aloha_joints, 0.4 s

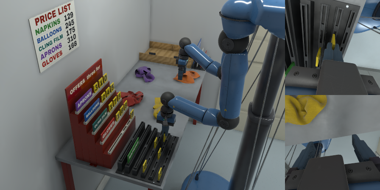R joints 24 -4 118 0 -114 -23, 371 -342 213, 0 0 -100, 0 -100 0, 94. L joints -17 -13 106 0 -93 -73, 343 137 96, 0 0 -100, -100 -1 0, 5. Torso joints 845. Base. Camera 66 1286 1097, 28 -79 -54, -94 -34 1
[-0.294, -0.226, 1.846, -0.003, -1.619, -1.270, 0.05, 0.411, -0.068, 2.063, 0.001, -1.995, -0.409, 1.00, 0.845, 0.000, 0.000, 0.000]

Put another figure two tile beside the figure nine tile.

[-0.238, -0.051, 1.901, -0.004, -1.850, -1.327, 0.00, 0.410, -0.067, 2.062, 0.001, -1.995, -0.409, 1.00, 0.845, 0.000, 0.000, 0.000]
